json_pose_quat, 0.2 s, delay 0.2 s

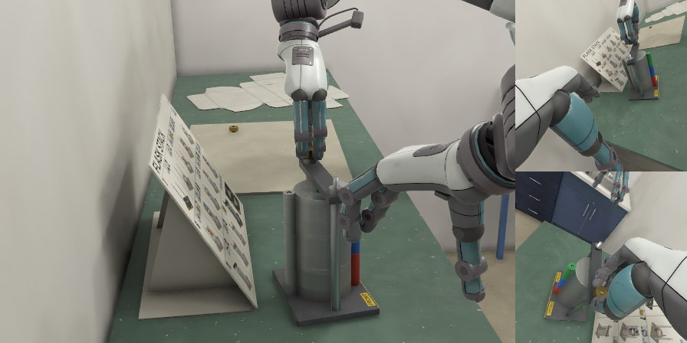R 615 80 244, 0 -1 -100, 15 99 -1, 16, tips 22 41 153, 34 76 154, 9 77 154. L 551 501 262, 3 -23 -97, -66 73 -19, 119, tips 22 14 152, 30 -130 154, 6 -130 154. Base. Camera 735 1163 620, -3 -93 -36, -100 4 -4
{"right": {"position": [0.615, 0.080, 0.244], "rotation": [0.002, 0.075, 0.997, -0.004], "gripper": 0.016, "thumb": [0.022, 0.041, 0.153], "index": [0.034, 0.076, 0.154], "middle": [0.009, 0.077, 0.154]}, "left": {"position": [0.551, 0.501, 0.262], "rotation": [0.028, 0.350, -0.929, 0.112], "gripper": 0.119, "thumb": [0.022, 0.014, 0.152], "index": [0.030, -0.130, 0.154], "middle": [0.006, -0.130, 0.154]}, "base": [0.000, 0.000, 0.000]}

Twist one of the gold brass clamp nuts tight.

{"right": {"position": [0.614, 0.080, 0.245], "rotation": [0.003, 0.302, 0.953, -0.002], "gripper": 0.001, "thumb": [0.023, 0.055, 0.149], "index": [0.033, 0.069, 0.152], "middle": [0.008, 0.070, 0.151]}}
